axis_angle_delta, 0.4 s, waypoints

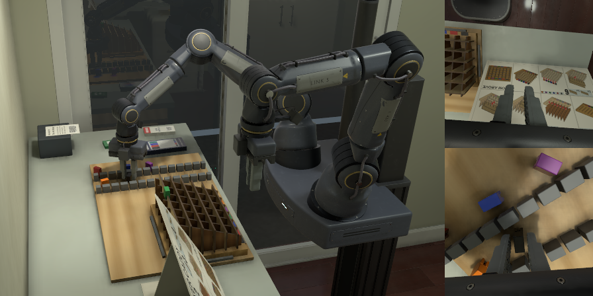R 577 -272 38, 0 0 -100, -89 46 1, 22. L 389 331 345, 0 0 -100, 1 100 0, 14. Base. Camera 780 1313 987, -27 -84 -47, -96 29 4

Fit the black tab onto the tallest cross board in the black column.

right position: 0.0 0.0 0.0; rotation: 0.32 -0.08 -0.94 0.8; gripper: 0.0
left position: 0.0 0.0 0.0; rotation: -0.26 -0.97 0.01 0.6
base: 0.0 0.0 0.0
